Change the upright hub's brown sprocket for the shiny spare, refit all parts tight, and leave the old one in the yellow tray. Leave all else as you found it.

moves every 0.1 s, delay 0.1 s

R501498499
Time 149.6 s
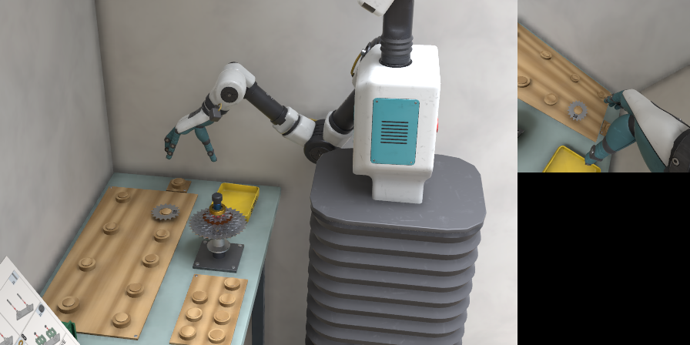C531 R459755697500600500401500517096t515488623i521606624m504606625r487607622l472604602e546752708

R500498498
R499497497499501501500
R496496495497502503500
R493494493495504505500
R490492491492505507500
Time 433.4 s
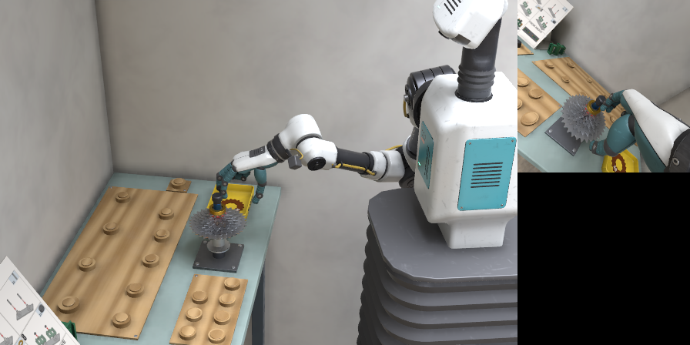C531 R491757652474597499403474499063t514506625i523582625m506587626r490541566l479539560e599747670

R500499490i502507500
R500499491i502508500
R499499491i502508499
R499499492i502509499
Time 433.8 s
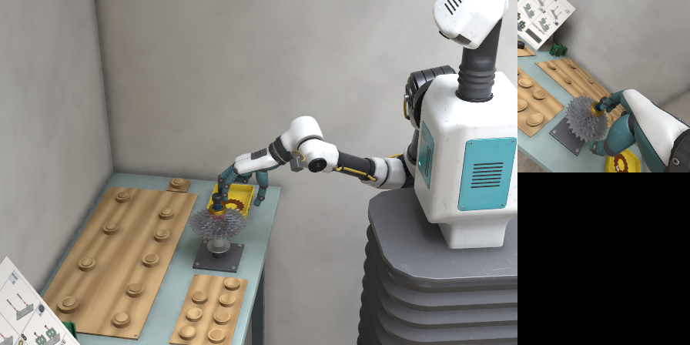C531 R492757649474597499403474499065t514506625i524584626m506587626r490541566l479539560e599750664

R498499492m500501500
R497499491i502509499
R499499498500500500500i501508499m502502500
Ri501508499
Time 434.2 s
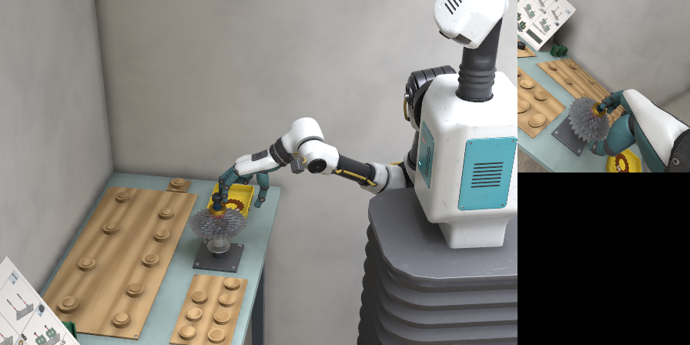C531 R492757648474597500403474500065t514506625i525587625m504585625r490541566l479539560e598752659

R498500501i499506499m503504500
hold
Ri497504500m503504500
hold
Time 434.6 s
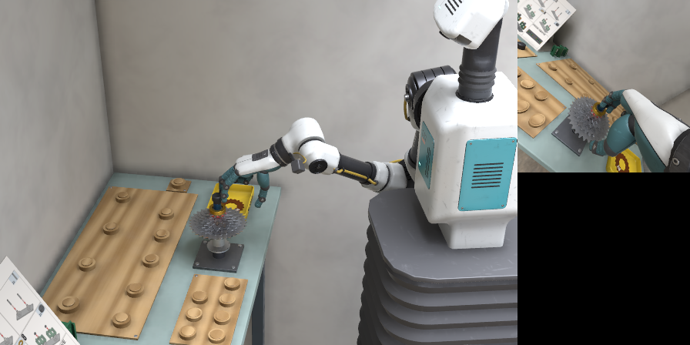C531 R492757648474597500403474500066t514506625i527589625m505586625r490541566l479539560e599752660

Ri496504500
R498499500500499500500
R501499501i495503500m503505501
R500499510501499500500
R497500520i495502500
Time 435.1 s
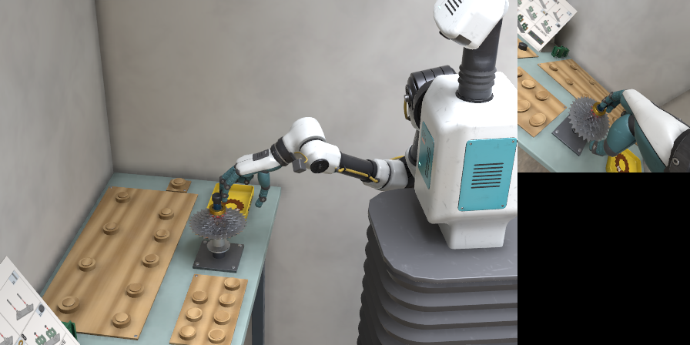C531 R493757648474596499404474498068t514506625i524590625m507588626r490541566l479539560e600750663

R488500524m500501500
R480499520i498502499m498498499
R475498507i501498500
R474498494m499497500
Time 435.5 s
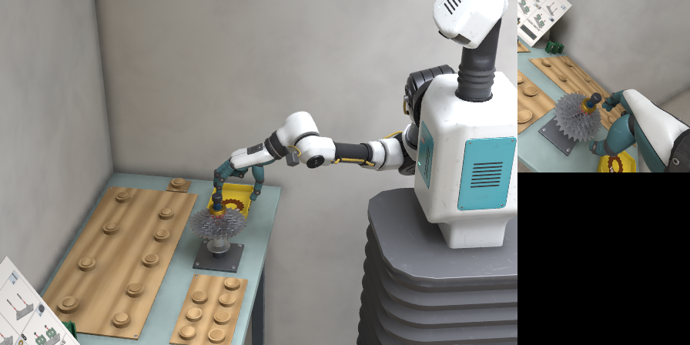C531 R488757657474597500403474498069t514506624i521590625m507589625r490541566l479539560e599741677

R478499480i503498500
R484499471
R492499474
R497498486500500500500
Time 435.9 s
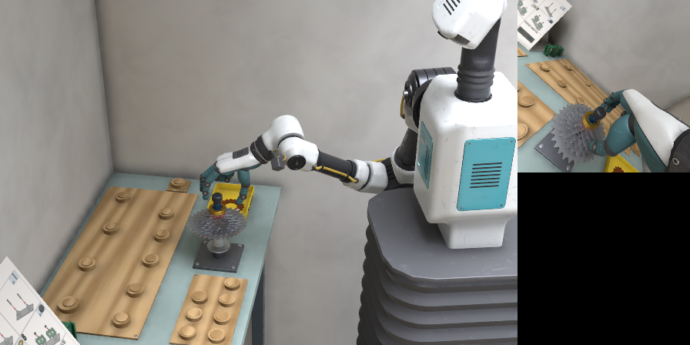C531 R480757648474597500403474498067t514506624i524588625m507587626r490541566l479539560e587754655

hold
hold
hold
hold
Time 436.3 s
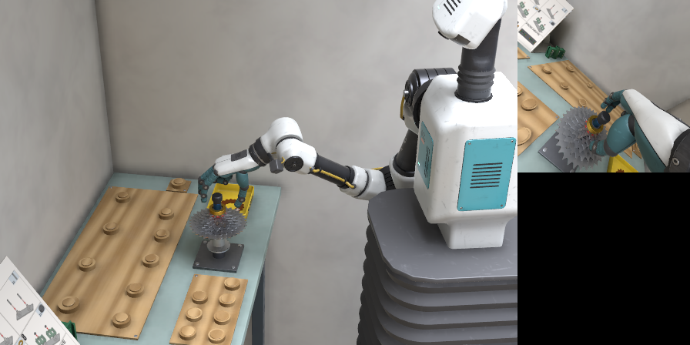C531 R480757648474597500403474498067t514506624i524588625m507587626r490541566l479539560e586754654

R500499497
hold
hold
hold
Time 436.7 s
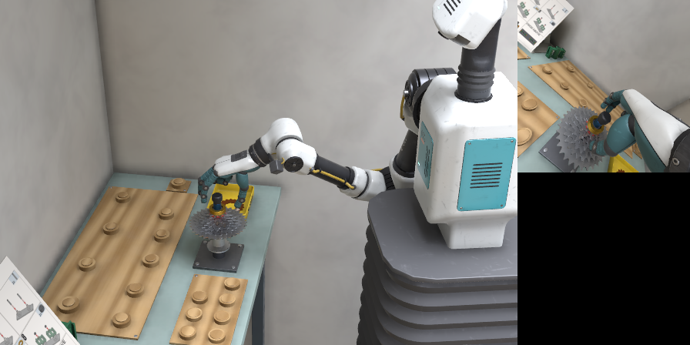C531 R480757648474597500403474498067t514506624i524588625m507587626r490541566l479539560e586754654

R499498500500497497500t501508500i500491500m500492500
R497497500501493494500t501511500i500487500m500488500
R495495499501488490500t500511500i500487500m500488500
R494495499502485488500t500510500i500495500m500494499
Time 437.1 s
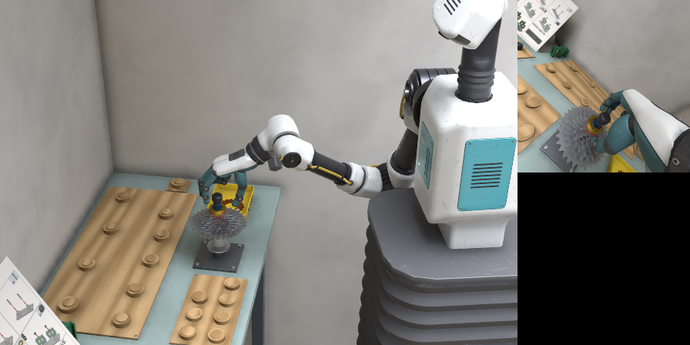C531 R480757648479598499403479493050t515514625i524578625m507578626r490541566l479539560e584753656

R493495499502484487500t500503500i500495500m500495500
R494495499503483487500t500503500
R495495498503481490500t500499500i500500501m500499500
R498496498502480493500t500511498i500496499m500495498r500500499l500500499
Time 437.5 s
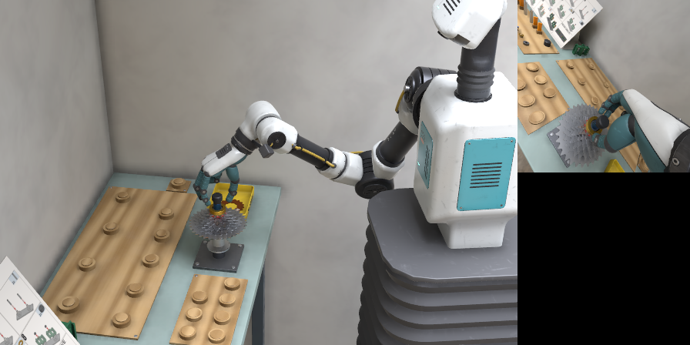C531 R478756648496600499404496471038t515519625i524572625m507572626r490541566l479539560e573748662

R499498499501479497500t500503500i500499500m500499500r500499500l501500500
R500498500500479499500t501509498i499494499m500495499r500500499l500500499
R501498499500479500500t500497501i500501501m500502501r500500501l500500501
R501498499500479500500i500501500
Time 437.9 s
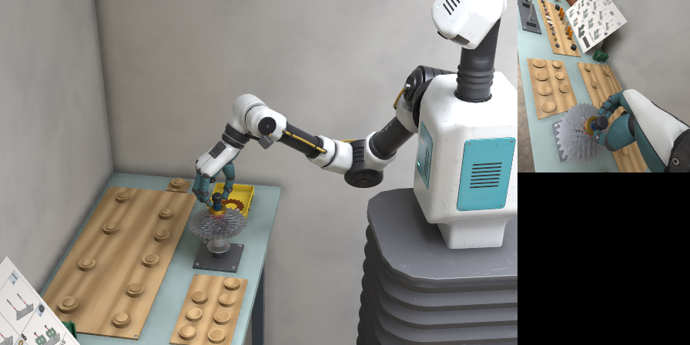C531 R477755648500600500416500446028t515526624i523569625m507569625r490540566l479539559e567743667

R501498499500482500500
R500499499500486500500
hold
hold
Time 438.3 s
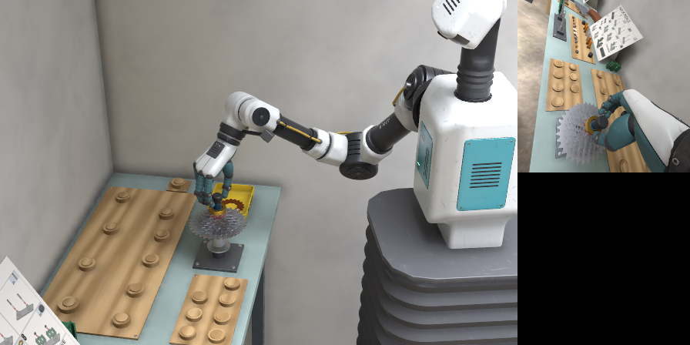C531 R477755648500600500430501429034t515523625i524571625m507571625r490540567l478539560e565740670

hold
R502498499500500501500t500506500i500496500m500495500
R503497498
Rt500506500i500496500m500495500
Rt500505500i500496500m500495500
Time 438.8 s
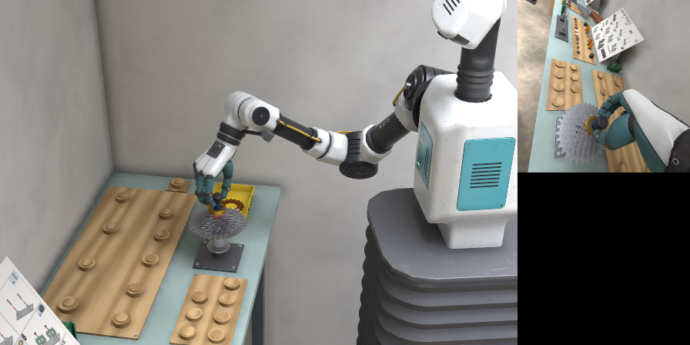C531 R478755648500600500430500428027t515526625i524568625m507568625r490540567l478539560e565740671

Rt500505500i500496500m500495500
Rt500500499i500496501m500494500
Ri500496500m500499499
Rt500503499i500499500m500498499
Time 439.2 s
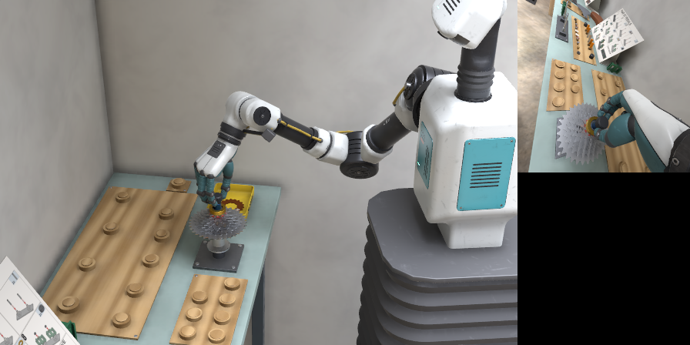C531 R478755648500600500430500428020t515529625i524564626m507563626r490540567l478539560e565740671

Rt501517496i499495498m499493497r500500498l501500498
Rt503529490i498490496m499487495r500500497l501500497
Ri498489496
Rr500500497l501500497
Rt503525491r500500497
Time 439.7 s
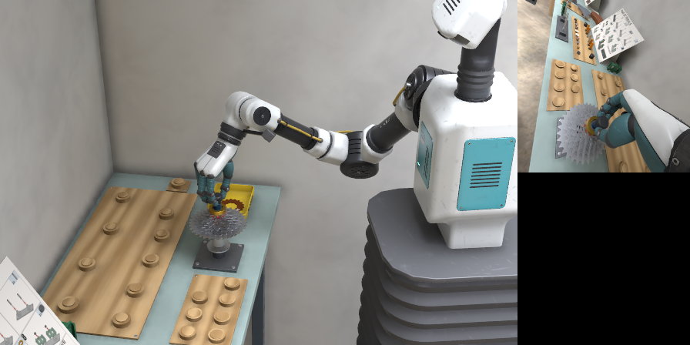C531 R478755648500600500430500428016t515531624i523563625m506563625r490540564l479539557e565740671

Rl501501497
Rr500500497
hold
Rr500500497l500500498
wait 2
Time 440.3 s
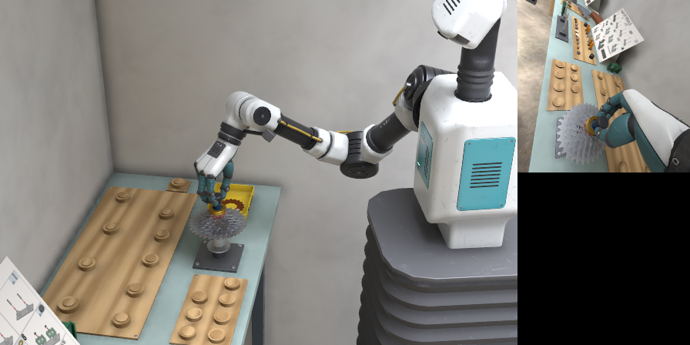C531 R478755648500600500430500428016t515531624i523562625m506563625r490540559l479540553e565740671

R500498499499508500500r500501498l500501499
R500498499499516500500
R501498499500521500500t503527490i498488496m499487494l500501499
R501499499501521500500t504530488i498486495m499485493r499501499l500501499
